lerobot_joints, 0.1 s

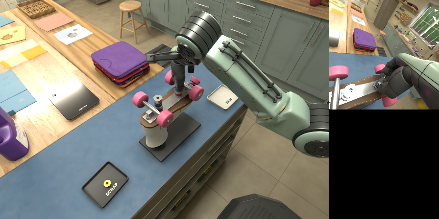R joints -25 18 108 -34 -106 50, 604 130 265, 0 1 -100, 76 -65 0, 18, tips 19 36 149, 31 74 150, 8 73 150, -14 51 68. Torso joints 841. Camera 269 484 704, 49 -42 -76, -68 -74 -3
{"j1.pos": -24.9, "j2.pos": 18.4, "j3.pos": 108.2, "j4.pos": -34.4, "j5.pos": -105.9, "j6.pos": 49.7, "grip.pos": 16, "thumb_x.pos": 18.8, "thumb_y.pos": 36.4, "thumb_z.pos": 148.6, "index_x.pos": 30.6, "index_y.pos": 74.5, "index_z.pos": 149.8, "middle_x.pos": 8.2, "middle_y.pos": 73.0, "middle_z.pos": 149.5, "ring_x.pos": -13.7, "ring_y.pos": 51.2, "ring_z.pos": 67.6, "t1.pos": 840.8}

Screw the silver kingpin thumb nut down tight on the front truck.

{"j1.pos": -26.5, "j2.pos": 21.4, "j3.pos": 103.3, "j4.pos": -39.6, "j5.pos": -111.1, "j6.pos": 60.2, "grip.pos": 14, "thumb_x.pos": 18.7, "thumb_y.pos": 36.3, "thumb_z.pos": 148.6, "index_x.pos": 30.6, "index_y.pos": 74.4, "index_z.pos": 149.7, "middle_x.pos": 8.3, "middle_y.pos": 73.0, "middle_z.pos": 149.5, "ring_x.pos": -13.3, "ring_y.pos": 50.5, "ring_z.pos": 68.5, "t1.pos": 840.7}
